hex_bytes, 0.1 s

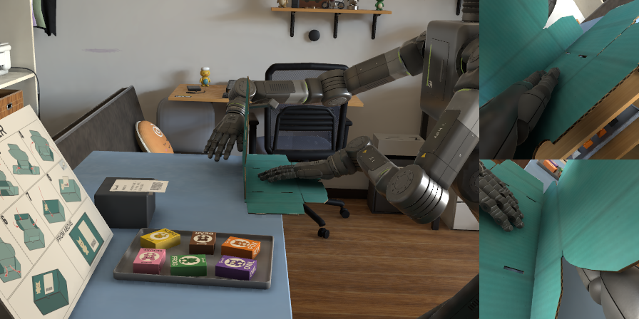R -9 465 1605, -5 99 -16, -29 -16 -94, 28, tips 54 105 74, 27 144 96, 4 153 102, -18 145 97, -39 121 88. L 160 528 1494, -37 93 9, 90 38 -21, 29, tips 56 -104 74, 28 -142 98, 5 -153 102, -17 -144 99, -40 -123 85. Base. Camera 1341, 1 27 96, 100 -3 0

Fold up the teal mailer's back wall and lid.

89580B84A7DE8067EBB287E8804801800800800800800800800800800800800800800800800800800800DB18008008008057F97ED800800800800800800800800800800800800
